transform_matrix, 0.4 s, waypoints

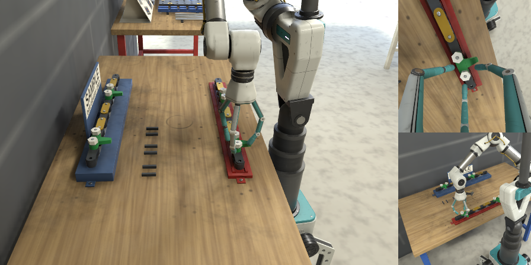R 296 263 64, -1 1 -100, -51 86 1, 60, tips 0 -36 199, 32 18 199, -31 18 199. Base. Camera 585 1130 666, -17 -83 -53, -98 18 3
matrix: -0.860 -0.510 -0.014 0.296 -0.510 0.860 0.006 0.263 0.009 0.012 -1.000 0.064; gripper: 0.060; thumb: 0.000 -0.036 0.199; index: 0.032 0.018 0.199; middle: -0.031 0.018 0.199
base: 0.000 0.000 0.000

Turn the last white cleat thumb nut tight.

matrix: -0.859 -0.512 -0.014 0.296 -0.512 0.859 0.007 0.263 0.008 0.013 -1.000 0.094; gripper: 0.061; thumb: 0.000 -0.037 0.199; index: 0.031 0.018 0.199; middle: -0.032 0.019 0.199
